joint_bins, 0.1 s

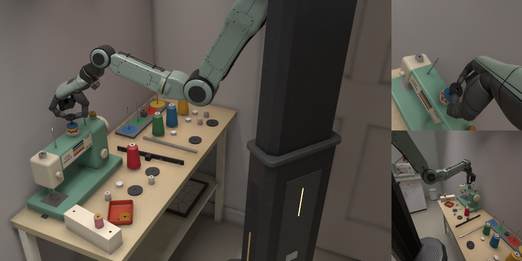R joints -45 20 87 11 -69 -17, 490 486 288, 3 4 -100, 48 88 5, 18, tips 23 30 129, 23 81 131, 8 53 76, -14 51 67. Torso joints 841. Base. Camera -918 764 1102, 74 -41 -54, -48 -88 0

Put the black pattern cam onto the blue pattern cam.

128 128 127 128 130 128 6 128 128 128 128 128 128 128 128 128 128 128 128 128 128 128 128
